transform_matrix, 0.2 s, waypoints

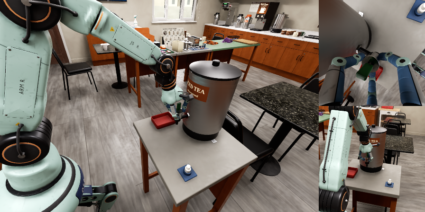R 499 25 963, 35 -2 -94, -93 5 -35, 38, tips 0 -28 147, 24 13 147, -23 14 145. Camera 211 -436 1365, 32 76 -57, 93 -37 3
matrix: -0.055 -0.935 0.351 0.499 -0.998 0.052 -0.019 0.025 -0.001 -0.352 -0.936 0.963; gripper: 0.038; thumb: 0.000 -0.028 0.147; index: 0.024 0.013 0.147; middle: -0.023 0.014 0.145

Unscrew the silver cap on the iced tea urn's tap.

matrix: -0.056 -0.932 0.358 0.499 -0.998 0.053 -0.020 0.026 -0.001 -0.358 -0.934 0.963; gripper: 0.024; thumb: 0.000 -0.029 0.147; middle: -0.022 0.014 0.145
